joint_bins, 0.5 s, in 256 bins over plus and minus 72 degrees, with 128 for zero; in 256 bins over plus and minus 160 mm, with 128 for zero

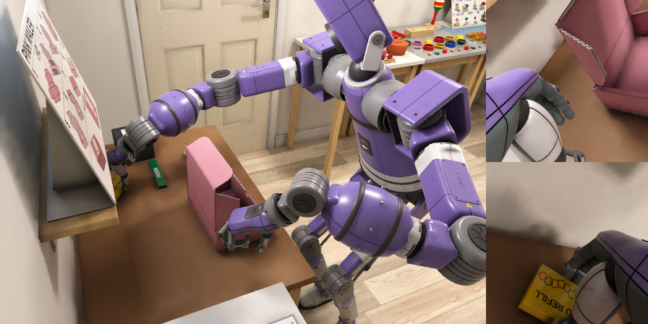R joints 110 21 -84 48 42 -67 72, 750 -233 827, 5 -4 -100, 81 -58 7, 50, tips 15 10 124, 23 74 125, 6 75 125, -10 40 61. L joints 91 64 -53 116 76 -64 9, 519 198 912, 3 -3 -100, -79 61 -4, 42, tips 15 -18 124, 23 -75 125, 6 -75 125, -10 -41 66. Torso joints 347. Base. Camera 765 691 1538, -35 -73 -59, -91 41 2

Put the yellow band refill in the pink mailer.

132 137 125 155 129 113 140 93 128 128 128 128 128 128 128 128 128 128 129 125 128 128 128 128 128 128 128 110 128 128 128 128 128 128 128 128 128 128 128 128 128 128 128 128
